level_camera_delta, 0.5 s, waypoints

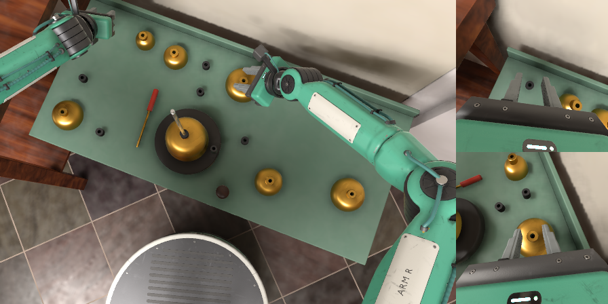R 46 1031 336, -56 77 31, 49 1 87, 38. L -311 1013 500, 10 77 64, 99 0 -15, 36. Base. Camera 1081, 1 99 14, 100 -1 0

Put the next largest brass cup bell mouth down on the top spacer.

R499506500500500500462 L500500500 B500500500
